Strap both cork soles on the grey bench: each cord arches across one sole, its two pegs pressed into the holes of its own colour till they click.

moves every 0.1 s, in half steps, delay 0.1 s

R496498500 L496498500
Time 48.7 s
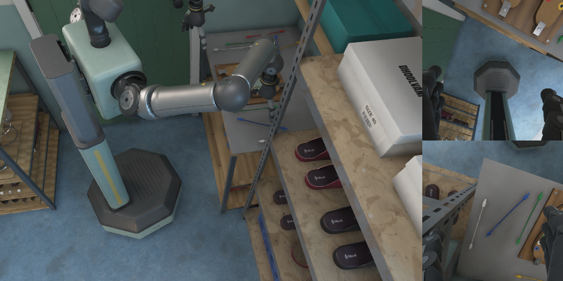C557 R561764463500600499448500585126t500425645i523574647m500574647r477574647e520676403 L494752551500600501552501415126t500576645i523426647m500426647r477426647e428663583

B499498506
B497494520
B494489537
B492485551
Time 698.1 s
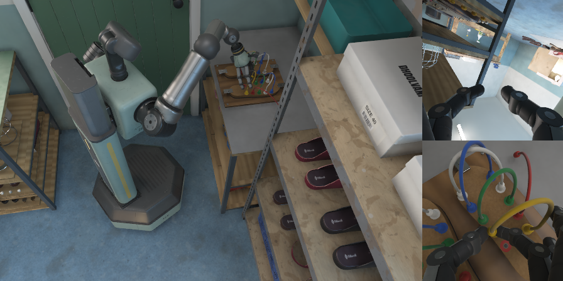C557 R562806543550582472464490407006t500487644i523578645m500510645r477577645e503717497 L342920527428507431568530433021t500520645i523399630m500481647r477398629e394840590

R494514500494498502500t500520490i500498501m500470482r500499501
R498504498t500514494i500497502m500478489r500497501
R500498498500500500500t500510496m500483492r500498501
Ri500499501r500499500
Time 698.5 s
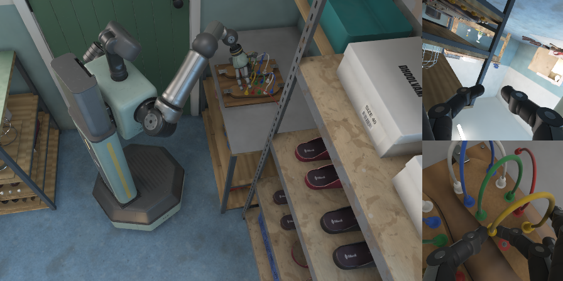C557 R562808543549582470465487407007t500486644i523577646m500510646r477575646e503719499 L342920527428507431568530433021t500520645i523399630m500481647r477398629e394840590

Rr500501500
Rt500514494i500501499m500480490r500502499
R502502494t500515493m500477488
R502506492
R502508490t500516493
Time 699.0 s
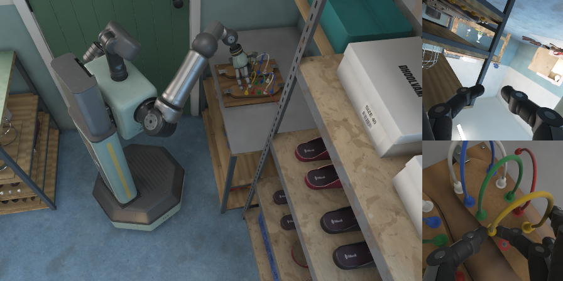C557 R562809543549582470465487407007t500486644i523577645m500510646r477577645e503719499 L342920527428507431568530433021t500520645i523399630m500481647r477398629e394840590

R502508490502500500500
R502508492
R502510496
R500510498
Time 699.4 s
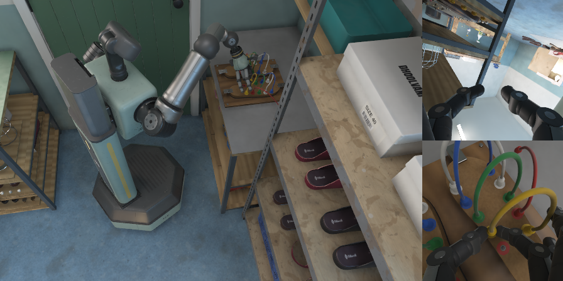C557 R563811541549582470465487407007t500486644i523577645m500510646r477577645e505720498 L342920527428507431568530433021t500520645i523399630m500481647r477398629e394840590

R500510498
R500508496
R500508496
R498510496
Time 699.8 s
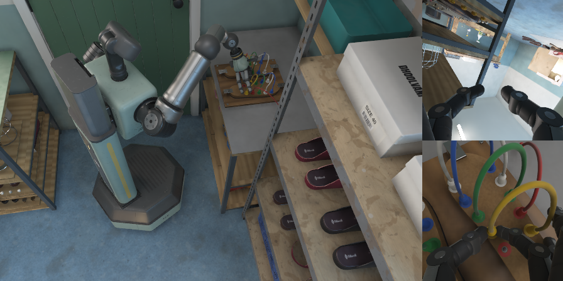C557 R563813541549582470465487407007t500486644i523578645m500510646r477577645e506721498 L342920527428507431568530433021t500520645i523399630m500481647r477398629e394840590

R498510498
R500512498t500519491m500472484
Rt500522489m500467480
Rt500525486m500463476
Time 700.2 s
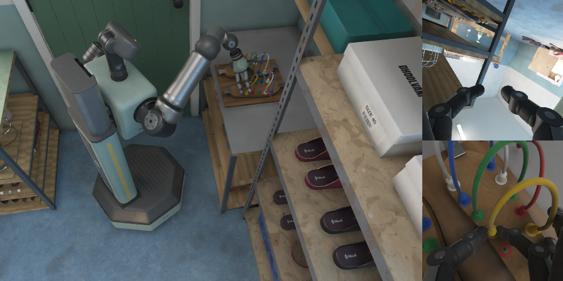C557 R563814541549582470465487407006t500486644i523578645m500510645r477577645e506721499 L342920527428507431568530433021t500520645i523399630m500481647r477398629e394840590

Rt500528484m500460471
Rt500531481m500457466
R500506496t500535476m500452458
R500510496t500537474m500450454
R500516496m500450453
